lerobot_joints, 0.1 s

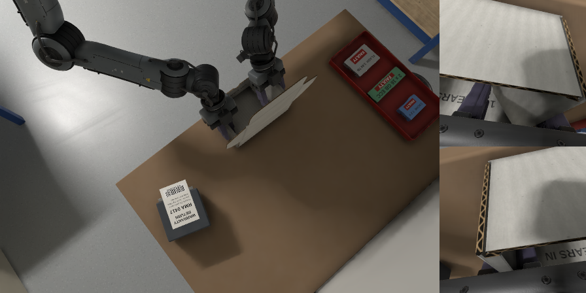R joints 18 18 -45 86 -8 -64 56, 541 -105 22, 50 -1 -86, 1 100 -1, 14. L joints 20 17 -49 86 -3 -65 54, 542 74 33, 53 -1 -85, 2 100 0, 56. Torso joints 572. Base. Camera 730 -296 939, -18 15 -97, 63 78 0
{"right_j1.pos": 18.0, "right_j2.pos": 18.4, "right_j3.pos": -45.5, "right_j4.pos": 85.7, "right_j5.pos": -7.8, "right_j6.pos": -64.4, "right_j7.pos": 55.8, "right_grip.pos": 15, "left_j1.pos": 19.6, "left_j2.pos": 16.9, "left_j3.pos": -49.3, "left_j4.pos": 86.0, "left_j5.pos": -3.5, "left_j6.pos": -64.7, "left_j7.pos": 53.8, "left_grip.pos": 60, "t1.pos": 571.6, "forward.pos": 0.0, "left.pos": 0.0, "turn_left.pos": 0.0}

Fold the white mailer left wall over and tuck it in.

{"right_j1.pos": 18.3, "right_j2.pos": 18.7, "right_j3.pos": -46.8, "right_j4.pos": 84.5, "right_j5.pos": -6.7, "right_j6.pos": -63.2, "right_j7.pos": 55.8, "right_grip.pos": 12, "left_j1.pos": 19.8, "left_j2.pos": 17.8, "left_j3.pos": -49.5, "left_j4.pos": 86.1, "left_j5.pos": -3.4, "left_j6.pos": -65.1, "left_j7.pos": 53.4, "left_grip.pos": 49, "t1.pos": 571.0, "forward.pos": -0.1, "left.pos": 0.0, "turn_left.pos": 0.0}
